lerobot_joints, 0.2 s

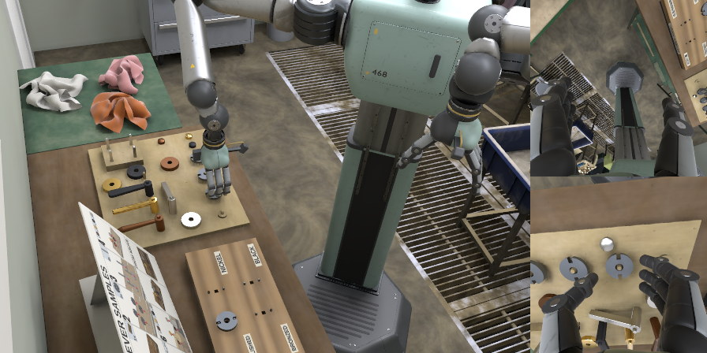R joints 79 98 -121 128 -54 -24 74, 237 -437 61, 1 0 -100, 78 63 0, 60, tips 0 -40 145, 23 38 147, 0 38 146, -23 39 146. L joints 129 33 -96 125 -84 35 -88, 394 116 428, 0 0 -100, 0 -100 0, 126, tips 0 76 145, 23 -74 147, 0 -74 147, -23 -74 147. Torso joints 877. Base. Camera 1307 -10 1160, -71 -18 -68, -31 95 6
{"right_j1.pos": 79.4, "right_j2.pos": 97.6, "right_j3.pos": -121.2, "right_j4.pos": 128.1, "right_j5.pos": -53.9, "right_j6.pos": -23.5, "right_j7.pos": 73.7, "right_grip.pos": 48, "right_thumb_x.pos": 0.0, "right_thumb_y.pos": -39.8, "right_thumb_z.pos": 144.6, "right_index_x.pos": 23.0, "right_index_y.pos": 38.4, "right_index_z.pos": 146.6, "right_middle_x.pos": 0.0, "right_middle_y.pos": 38.2, "right_middle_z.pos": 146.3, "right_ring_x.pos": -23.0, "right_ring_y.pos": 38.5, "right_ring_z.pos": 146.3, "left_j1.pos": 128.9, "left_j2.pos": 33.0, "left_j3.pos": -96.2, "left_j4.pos": 124.8, "left_j5.pos": -83.7, "left_j6.pos": 35.3, "left_j7.pos": -88.0, "left_grip.pos": 100, "left_thumb_x.pos": 0.0, "left_thumb_y.pos": 75.7, "left_thumb_z.pos": 144.9, "left_index_x.pos": 23.0, "left_index_y.pos": -74.1, "left_index_z.pos": 146.5, "left_middle_x.pos": 0.0, "left_middle_y.pos": -74.1, "left_middle_z.pos": 146.5, "left_ring_x.pos": -23.0, "left_ring_y.pos": -74.1, "left_ring_z.pos": 146.5, "t1.pos": 877.0, "forward.pos": 0.0, "left.pos": 0.0, "turn_left.pos": 0.0}

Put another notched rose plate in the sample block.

{"right_j1.pos": 79.3, "right_j2.pos": 97.6, "right_j3.pos": -121.2, "right_j4.pos": 128.1, "right_j5.pos": -53.8, "right_j6.pos": -23.4, "right_j7.pos": 73.2, "right_grip.pos": 48, "right_thumb_x.pos": 0.0, "right_thumb_y.pos": -40.1, "right_thumb_z.pos": 144.6, "right_index_x.pos": 23.0, "right_index_y.pos": 38.8, "right_index_z.pos": 146.6, "right_middle_x.pos": 0.0, "right_middle_y.pos": 38.3, "right_middle_z.pos": 146.4, "right_ring_x.pos": -23.0, "right_ring_y.pos": 38.9, "right_ring_z.pos": 146.3, "left_j1.pos": 128.8, "left_j2.pos": 33.0, "left_j3.pos": -96.2, "left_j4.pos": 124.8, "left_j5.pos": -83.7, "left_j6.pos": 35.3, "left_j7.pos": -88.0, "left_grip.pos": 100, "left_thumb_x.pos": 0.0, "left_thumb_y.pos": 75.7, "left_thumb_z.pos": 144.9, "left_index_x.pos": 23.0, "left_index_y.pos": -74.1, "left_index_z.pos": 146.5, "left_middle_x.pos": 0.0, "left_middle_y.pos": -74.1, "left_middle_z.pos": 146.5, "left_ring_x.pos": -23.0, "left_ring_y.pos": -74.1, "left_ring_z.pos": 146.5, "t1.pos": 876.7, "forward.pos": -0.1, "left.pos": 0.0, "turn_left.pos": 0.0}
